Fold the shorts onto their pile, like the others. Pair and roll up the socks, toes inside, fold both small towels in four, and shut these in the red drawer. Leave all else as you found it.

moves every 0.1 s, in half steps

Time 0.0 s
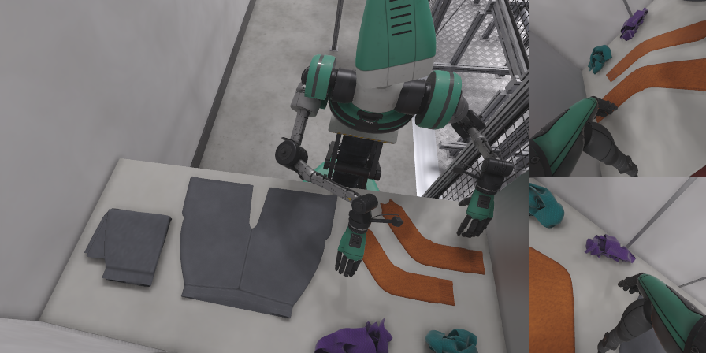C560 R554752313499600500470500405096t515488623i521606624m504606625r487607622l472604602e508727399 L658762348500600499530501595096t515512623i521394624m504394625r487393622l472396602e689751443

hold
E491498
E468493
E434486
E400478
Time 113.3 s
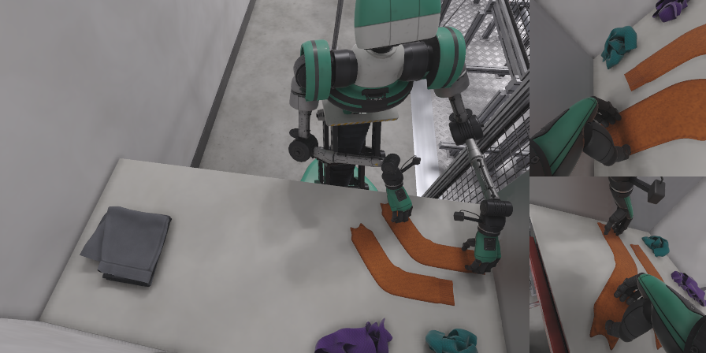C560 R606771361500600500540500408044t515518624i521576625m504576625r487577621l473579609e521742419 L657771314500600500506500600048t515484624i521422626m504422625r487421622l472419609e670731422

R500506502 L500506502
R500506500 L500506502
R500506500 L500506500
R500504500 L500508500
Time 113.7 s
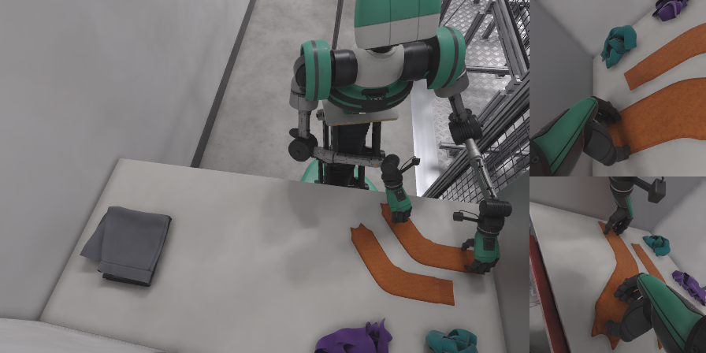C560 R606772361500600500540500408044t515518624i521576625m504576625r487577621l473579609e521742419 L657771314500600500506501600047t515484624i521422625m504422625r487421622l472419609e670731422

hold
hold
Rt500503500i500497500m500497500r500497500l500499500 Lt500497500i500503500m501502501r500503500l500502500
Rt500505500i500495500m500495500r500495500l500497500 Lt500495500i500505500m500504500r500505500l500504500
Rm500495500r500495500l500497500 Lm500505500r500505500l500504500
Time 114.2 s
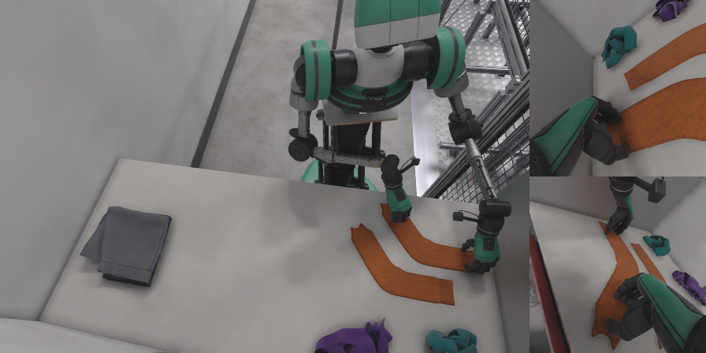C560 R606772361500600500540500408037t515521624i521573625m504573625r487573621l473577609e521743420 L657772314500600499506501600042t515481624i521425625m504424625r487424622l472422609e670731422

R500500500t500504500i500495500m500495500r500495500l500497500 Lt500495500i500505500m500505500r500506500l500505500
Rt500504500i500495500m500495500r500495500l500496500 Lt500496500i500505500m500504500r500506500l500505500
Rt500504500i500495500m500495500r500495500 L502508502t500496500i500505500m500504500r500506500l500505500
Rt500504500i500495500m500495500r500495500l500496500 Lt500496500i500505500m500504500r500506500l500505500
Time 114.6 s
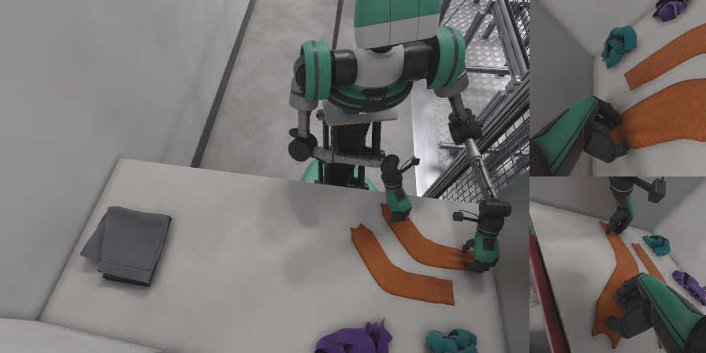C560 R606772361500600500540500408026t515525624i521567625m504567625r487567621l473573609e521743420 L657772314500600499506501600032t515477625i521429625m504430625r487431622l472428609e670731422

Rt500504500i500495500m500495500r500495500l500496500 Lt500495500i500505500m500504500r500506500l500505500
Rt500504500i500495500m500495500r500495500l500496500 Lt500495500i500505500m500504500r500506500l501505500
Rt500505500i500495500m500495500r500495500l500495500 Lt500495500i500505500m500504501r500506500l501505500
Rt500505500i500495500m500495500r500495500l500495500 Lt500495500i500505500m500504501r500506500l500505500
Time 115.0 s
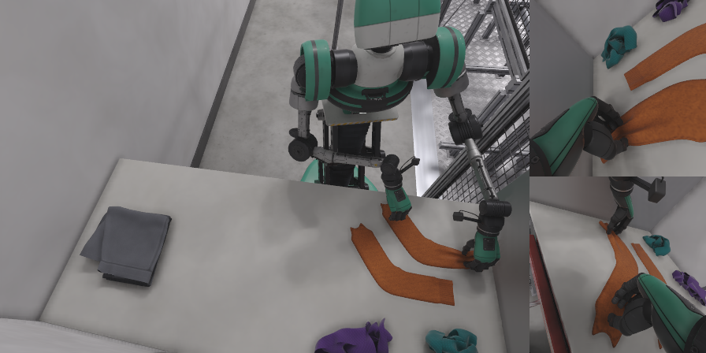C560 R606772361500600500540500408017t515530624i521562625m504561625r487562622l473568610e521743420 L657771314500600499506501600023t515472625i521434625m504434625r487438622l473433609e670731422

Rt500504500i500495500m500495500r500495500l500495500 L500510502t500495500i500505500m500505500r500506500l500505500
Rt500505500i500495500m500495500r500495500l500494500 Lt500495500i500505500m500505500r500506499l500505500
Rt500505500i500495500m500495500r500495500l500494500 L500508502t500494500i500505500m500505500r500506499l500506500
Rt500505500i500494500m500495500r500495500l500494500 Lt500494500i500505500m500505500r500506500l500505500
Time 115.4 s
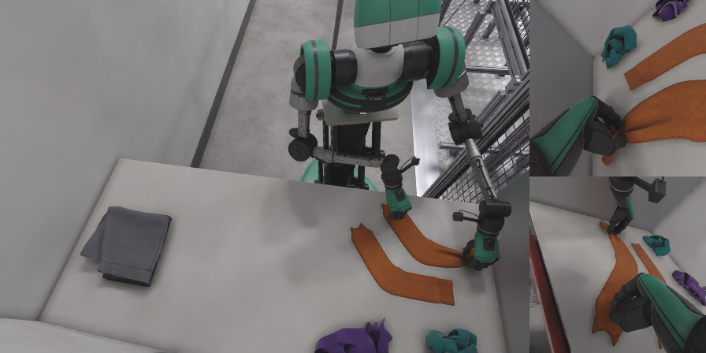C560 R606772361500600500540500408003t515536625i521555626m504554625r487555622l472560610e521743420 L657771314500600499506501600010t515466625i521441625m504441625r487446621l472441609e670731422

R500502498t500505500i500495500m500496500r500496500l500494500 Lt500494500i500505500m500505500r500505500l500506500
R500504498t500505500m500497500r500497500l500494500 Lt500493499i500505500m500505500r500505500l500506500
R500506500t500505500i500497499m500497500r500497500l500495500 Lt500493499i500505500m500505500r500504500l500506500
R500506500t500506500i500495499m500495500r500495500l500494500 Lt500492500i500506500m500505500l501506500
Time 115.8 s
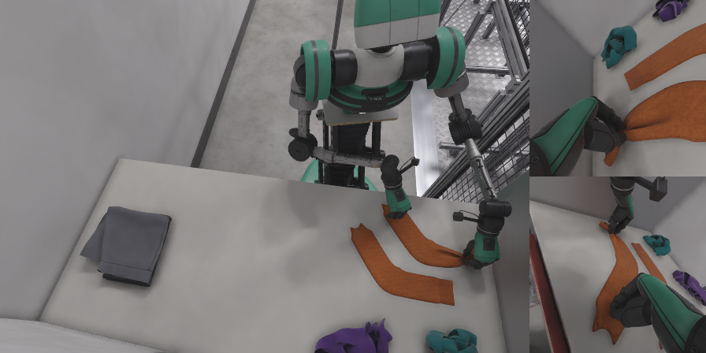C560 R606773361501600500540500408000t515540625i521551626m504550626r487550622l472553610e521743420 L657771314500600499506501600002t515463625i521445626m504446626r487452622l472448610e670731422

R500508500t500506500 Lt500496500i500507499m500506500
Rt500505499i500498499m500499499 Lt500497498i500502499m500506499
R500510500500500502500t502519493i499488496m501495497 Lt501487496i500508497m500504498
R498508498t504534484i498480491m501491495 Lt502471489i499515494m501506496
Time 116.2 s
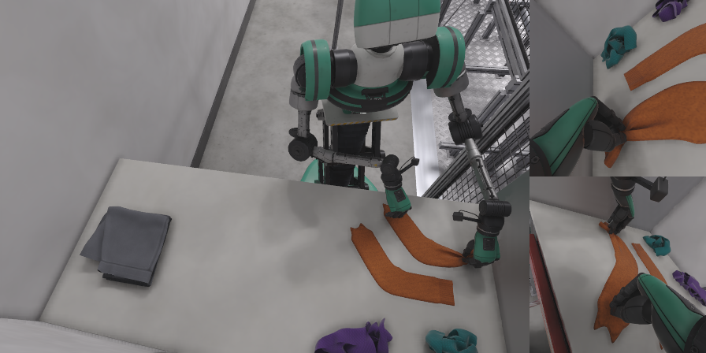C560 R606773361500600499540499408000t515544625i521551626m504547625r487547622l472549610e521743420 L657771314500600499506501600000t515463626i521447626m503449626r487453622l473451610e670731422

Rt506542477i497475488m501488494 Lt505458480i498522490m501509494
Lt506455476i497525488m501511493
L502508500
Li497525488m502511494
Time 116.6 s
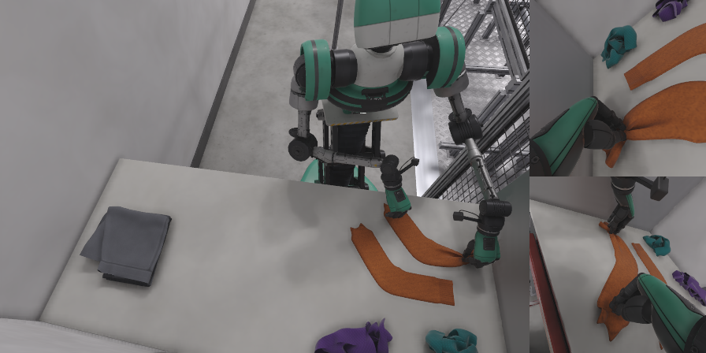C560 R606773361500600499540499408000t514548624i522551626m504546625r487547622l472549610e521743420 L657771314500600499506501600000t516461626i522447626m502450624r487453622l473451610e670731422

R500508500
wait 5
L500510500
hold
L500508500
R500506498
hold
R500508500
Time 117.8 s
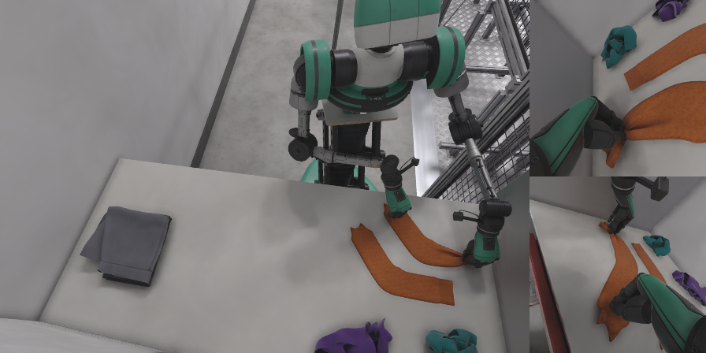C560 R606773361500600499540499408000t514548624i522551626m504546625r487547622l472549610e521743420 L657771314500600500506501600000t515461626i521447626m503450625r487453622l473451610e670731422

hold
hold
hold
L500510500
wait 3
R498494498 L500496500
R498480498 L500482498
R497458495 L497460495
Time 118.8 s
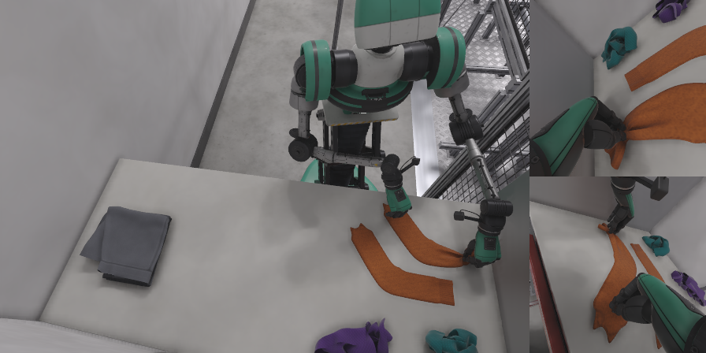C560 R605771361500600500540500408000t514548624i522551626m504546625r487547622l472549610e521743419 L657769314500600500506500600000t515461626i521447626m503450625r487453622l473451610e670731422

R495442495 L493442495
R489436494502498500500 L489436494
R485438492 L485438490
R482442487t501495500i499499499m500504500r500504500l500504500e486476459 L480442485
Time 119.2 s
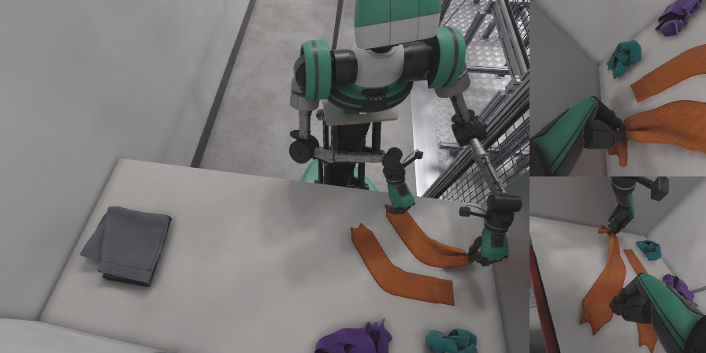C560 R603758359500600500541500409000t514548624i522551626m504546625r487547622l472549610e521741416 L654756313500600500506500600000t515461626i521447626m503450625r487453622l473451610e671729418

R477446480e479472454 L475446480
R468452475i499498499e479476466 L468452475502500498500
R462458472t502519492i498487495m500497498e483486479 L462458472
R458462469t503524490i498485494m500496498e480486483 L458462469500500500500
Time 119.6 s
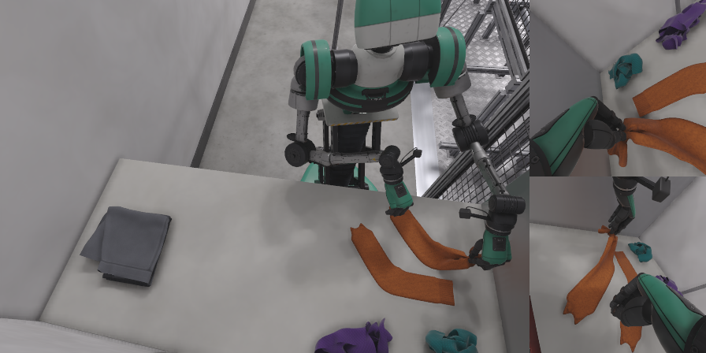C560 R596748354500600500540500409000t514546623i521552626m504549624r487551622l472553610e517736409 L647747307500600501506499600000t515461626i521447626m503450625r487453622l473451610e667725411

R456470469t502513495i499491497m500498499 L458468469
R460476470t501500500i500496499m500501501 L460474470
R464482472t500497500i501497499m500501501 L464482472
R473486478m500501501 L471488477
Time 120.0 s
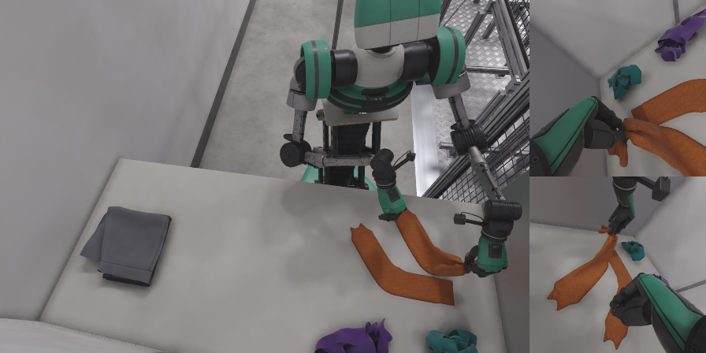C560 R588744348500600501540501409000t514544624i522553626m504549625r487551622l472553610e513734407 L639742301500600501506499600000t515461626i521447626m503450625r487453622l473451610e662721404

R480492485i500498499m500501500 L480492485
R489496492t500502499i500498499 L491496493
Rt500503499i499497499 L496498499
hold
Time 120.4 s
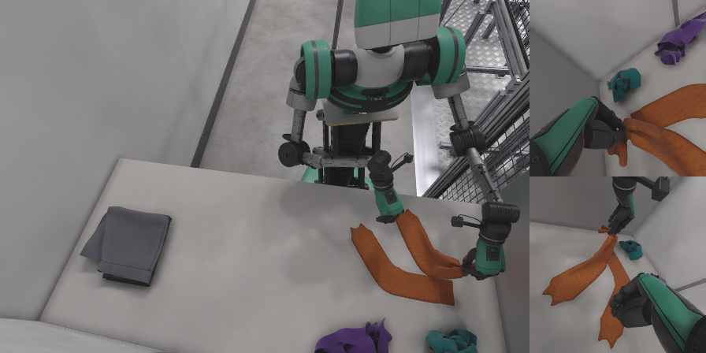C560 R586743346500600501541501409000t515544623i522553626m504550625r487551622l472553610e511733406 L637741300500600500506500600000t515461626i521447626m503450625r487453622l473451610e660720402

Rt500502499
Ri500497499
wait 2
Rm500499500
R504500501t500501499i500499499m500501500r500501500l500501500
R512502502500502500500t500490501i501509501m500510501r500510501l498509501
R520506501500504500500t499474502i501523502m499524502r500521501l498519502
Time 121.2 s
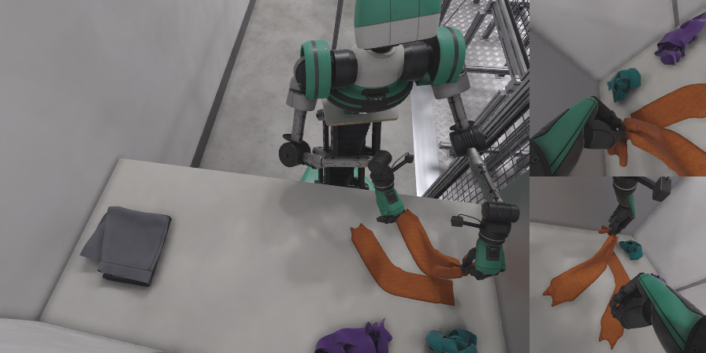C560 R587743346500600501540501408000t514542623i523554626m504552625r487553622l471556610e512733406 L637741300500600500506500600000t515461626i521447626m503450625r487453622l473451610e660720402

R532510503500504500500t500468501i501530500m500526501r500530500l501527500
R538512504500506500500i499521499m500517500r500522499l502522498
R542514505500506500500i498511498m501512499l502512498e521492485
R540518504500506500500i498503499l501505499e513486480
